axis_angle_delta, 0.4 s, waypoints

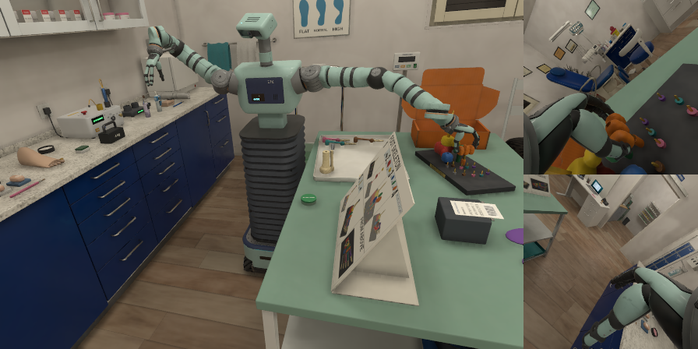R 392 -400 396, 0 0 -100, 100 0 0, 81, tips 13 -10 103, 18 89 104, 3 90 105. L 322 853 95, -8 19 -98, 30 -93 -21, 50, tips 13 -8 105, 18 -71 105, 3 -71 105. Base. Camera 1633 438 600, -86 -27 -44, -27 96 -8

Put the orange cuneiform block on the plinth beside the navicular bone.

right position: 0.0 0.0 0.0; rotation: 1.00 -0.08 0.00 0.1; thumb: 0.0 0.0 0.0
left position: 0.1 0.0 -1.1; rotation: 0.09 -0.99 0.07 0.1; gripper: 3.5; thumb: 0.1 -1.7 -0.2; index: -0.1 1.1 -0.1; middle: 0.0 0.7 -0.1
base: 0.0 0.0 0.0
